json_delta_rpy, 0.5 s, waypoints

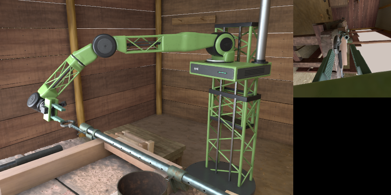R 995 -95 898, -27 96 -9, -18 4 98, 44. Base. Camera 1229 1032 1260, -51 -82 -25, -85 53 -2

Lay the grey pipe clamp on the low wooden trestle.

{"arm": {"position": {"x": -19.4, "y": 96.8, "z": 69.2}, "rotation": {"roll": -12.1, "pitch": -19.6, "yaw": 14.8}}, "base": {"forward": -0.1, "left": -0.2, "turn_left": 0.0}}
